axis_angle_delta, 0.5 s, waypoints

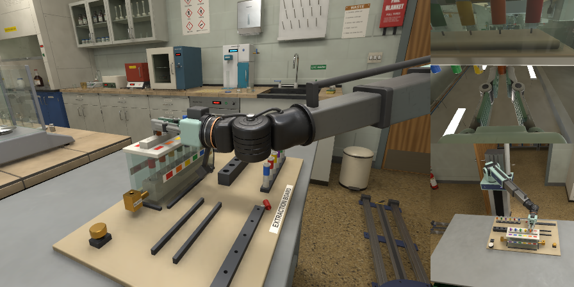R 813 478 1065, 100 -8 1, 8 100 0, 12. Base. Camera 457 888 1193, 44 -84 -32, -89 -45 -3

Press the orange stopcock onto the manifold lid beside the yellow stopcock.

position: 0.1 0.0 -0.9; rotation: 0.05 0.99 -0.09 0.9; gripper: 0.0
base: 0.0 0.0 0.0
